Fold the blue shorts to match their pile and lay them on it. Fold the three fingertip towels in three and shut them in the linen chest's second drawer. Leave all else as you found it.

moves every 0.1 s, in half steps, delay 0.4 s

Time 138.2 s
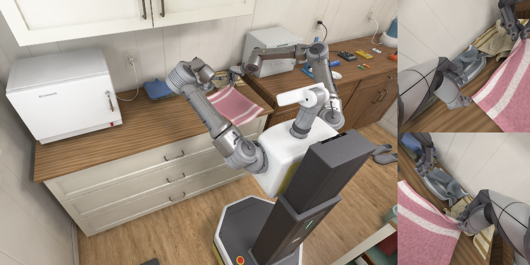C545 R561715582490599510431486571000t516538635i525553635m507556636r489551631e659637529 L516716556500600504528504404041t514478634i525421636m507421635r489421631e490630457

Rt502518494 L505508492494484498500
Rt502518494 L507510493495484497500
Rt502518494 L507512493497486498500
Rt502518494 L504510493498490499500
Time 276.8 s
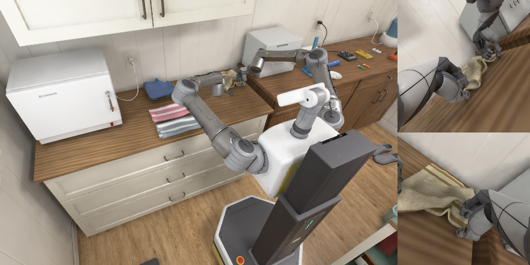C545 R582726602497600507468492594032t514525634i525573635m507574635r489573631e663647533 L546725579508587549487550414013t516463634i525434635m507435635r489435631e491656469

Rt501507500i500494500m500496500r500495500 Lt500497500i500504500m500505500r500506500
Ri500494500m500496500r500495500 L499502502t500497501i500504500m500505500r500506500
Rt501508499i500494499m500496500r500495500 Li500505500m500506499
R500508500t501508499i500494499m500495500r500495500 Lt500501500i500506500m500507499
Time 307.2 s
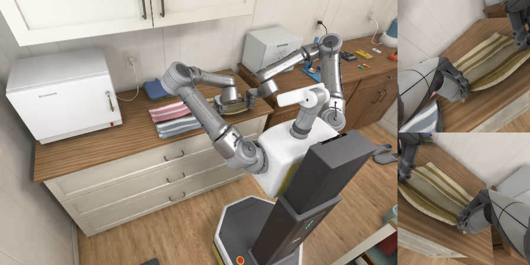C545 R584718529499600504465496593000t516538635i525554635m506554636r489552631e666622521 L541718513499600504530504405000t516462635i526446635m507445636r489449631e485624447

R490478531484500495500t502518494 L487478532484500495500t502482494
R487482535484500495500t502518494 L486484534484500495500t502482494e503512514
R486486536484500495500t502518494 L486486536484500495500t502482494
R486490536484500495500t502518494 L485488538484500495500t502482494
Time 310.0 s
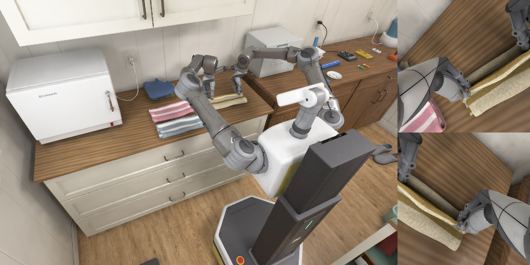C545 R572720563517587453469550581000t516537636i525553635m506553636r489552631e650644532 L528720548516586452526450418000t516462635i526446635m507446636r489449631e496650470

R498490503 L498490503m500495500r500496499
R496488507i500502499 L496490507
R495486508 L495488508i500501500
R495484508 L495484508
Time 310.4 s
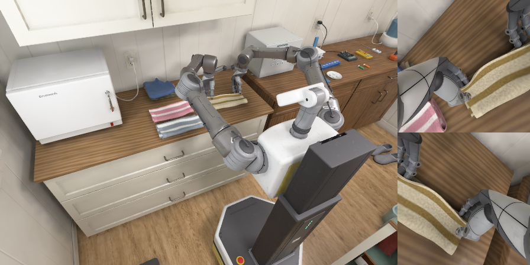C545 R572719564517587453469550581045t514520634i525580636m507582636r489582632e650644532 L527719549516586452526450418029t515473634i525427635m507428635r489428632e496650471

R497476505504500500500 L495474504506500502500
R502466501508498503500 L498466496512500503500
R506462494513494506500 L498462489516500505500
R510464492515494507500 L495466485519500507500
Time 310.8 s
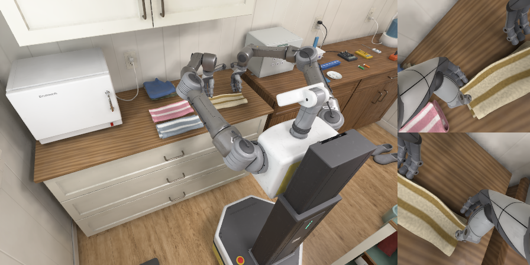C545 R571717566518587453469550581049t513518634i525583635m507583635r489584631e648644532 L526717551516586452526450418033t515474634i525425636m507425635r489425631e498650472

R512472489515492507500 L493472481520502506500e475466468
R513480487516490508500 L492480476518504505500
R516484482516490508500e538478489 L490484467517506504500
R521484478516490508500e541478488 L490484460517506504500
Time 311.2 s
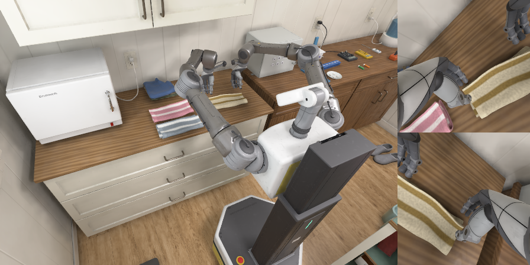C545 R571711567516590460466543583049t513518634i525583635m507583635r489584631e652639530 L526710551513591461527459413033t515474634i525425636m507425635r489425631e494643466

R524486473517490511500e548482488 L489486450517506504500
R529488469517488511500 L490488441517506504500
R533490464515488510500 L490490434517506504500
R534490462515490510500 L490492430516506505500
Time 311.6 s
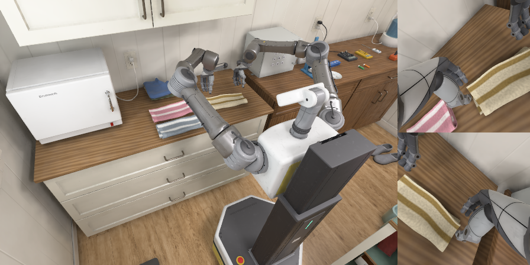C545 R574707564513595472458530585049t513518634i525583635m507583635r489584631e662634528 L523707546508596474526472407033t515474634i525425636m507425635r489425631e486636456

R535492460515490507500 L490492427514506504500
R535496456515490507500 L488494426512506503500
R532496457512492508500 L487496428512506503500
R532496461510492506500 L490498430511504502500
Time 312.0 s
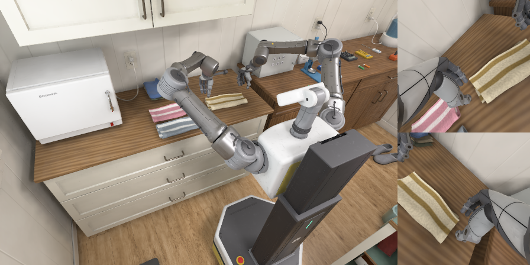C545 R580705559508598485449517584049t513518634i525583635m507583635r489584631e672631525 L521705535505599485522485404033t515474634i525425636m507425635r489425631e479631446

R524498470508494505500 L493498448508504503500e484494454
R511500486 L496498476
R504500498
hold
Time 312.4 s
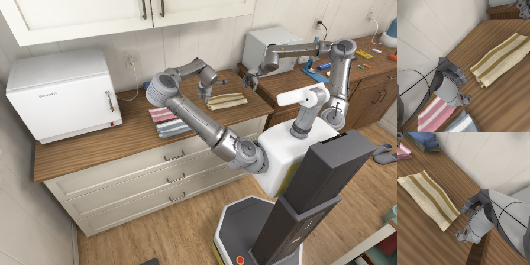C545 R587704551502600496443504582049t513518634i525583635m507583635r489584631e684629520 L518704520501600497518497402033t515474634i525425636m507425635r489425631e471628430

L501500498
R500494496e493492500 L502494497
R500484496e493482500 L502484497e501490503
R499472497e494474501 L501472498e500476504
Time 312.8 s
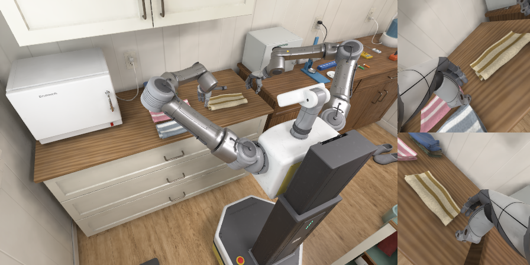C545 R590704547500600500440500580049t513518634i525583635m507583635r489584631e689629518 L517704513500600501517501401033t515474634i525426636m507425635r489425631e469627423

R501460498e496466502 L501462498e500466504
R501450498e497460501 L501452498e501460503
R501448498e497460501 L499448497e500460500
R501454498e496462502 L499454497e501462503
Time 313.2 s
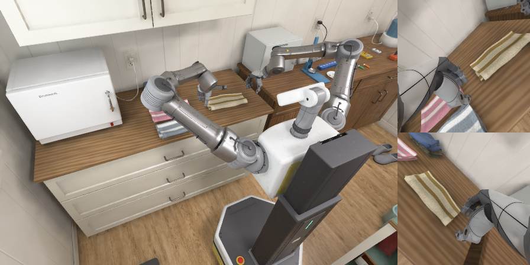C545 R590702547500600500440500580049t513518634i525583635m507583635r489584631e689625517 L517702513500600500516500401033t515474634i525426636m507425635r489425631e469624423

R501460498e495462504 L501460498e500462504
R501462498e495462504 L501462498e501462506
R499460497e495462504 L501458498e500462504
R499456497e496460502 L502456497e501462503
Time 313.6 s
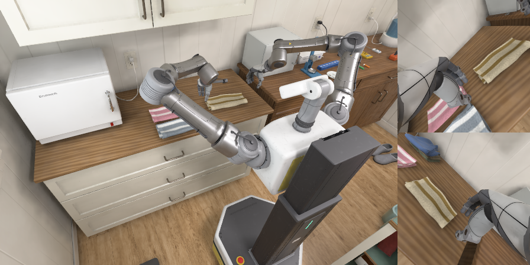C545 R590691547500600500440500580049t513518634i525583635m507583635r489584631e689616517 L517691514500600500516500401033t515474634i525426636m507425635r489425631e469614422

R501456498e496462502 L499458497e501462503
R501462498e495464504 L499462497e500464504
R501462498e495462504 L501460498e500464504
R499460497e496462502 L501460498e501462506
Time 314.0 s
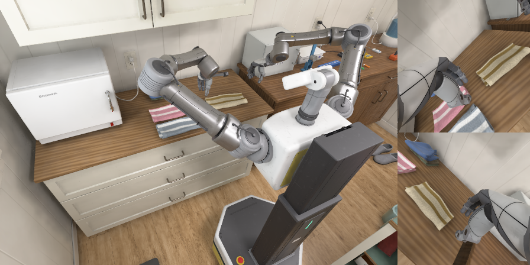C545 R590683547500600500440500580049t513518634i525583635m507583635r489584631e689607517 L517682514500600500516500401033t515474634i525426636m507425635r489425631e469605422

R500460496e495464504 L501462498e501464506
R502470497e494466506 L502470497e499466509
R501484498e494478506 L502484497e499480509
L501496498e500496507
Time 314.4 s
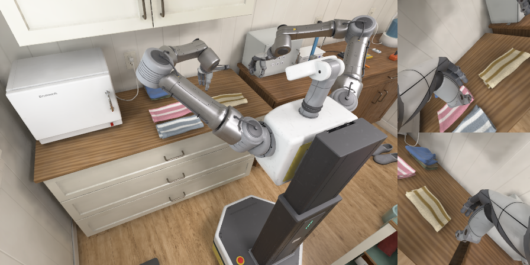C545 R590674547500600500440500580049t513518634i525583635m507583635r489584631e689598517 L517674514500600500516500401033t515474634i525426636m507425635r489425631e469597423

hold
hold
hold
hold
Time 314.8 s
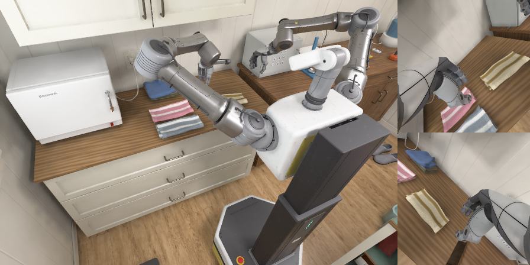C545 R590669547500600500440500580049t513518634i525583635m507583635r489584631e689593517 L517669513500600500517500401033t515474634i525426636m507425635r489425631e469592423

L499498497501498498500
L501498498500496496500
L503500495498492492500
L506502494499486487500
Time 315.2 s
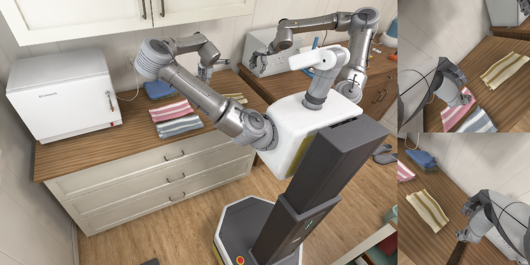C545 R590669547500600500440500580049t513518634i525583635m507583635r489584631e689593517 L517669514500600500517500401033t515474634i525426636m507425635r489425631e469592423

L507502493500480481500
L507502493499474476500
L507504493498466470500e495506497
L508506491497462465500e496506495
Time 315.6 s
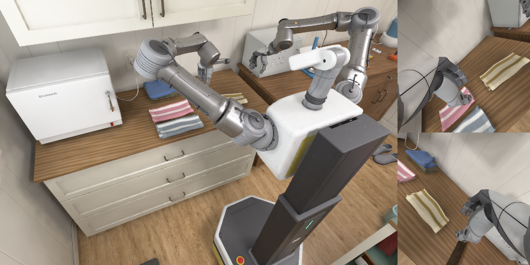C545 R590669547500600500440500580049t513518634i525583635m507583635r489584631e689593517 L518669513505600500521499402033t515474634i525426636m507425635r489425631e469593423

L510504492495456459500
L509504494495450456500
L506502494493446455500
L504502493491440451500e489514491
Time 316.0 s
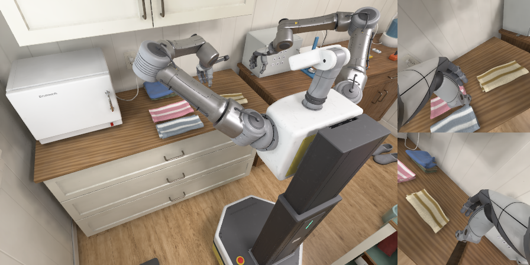C545 R590669547500600500440500580049t513518634i525583635m507583635r489584631e689593517 L520670512521598501538493408033t515474634i525426636m507425635r489425631e468594422

L502502494488434448500e490512489
L499502494488430445500
L493502496486426444500
L487504494483422442500
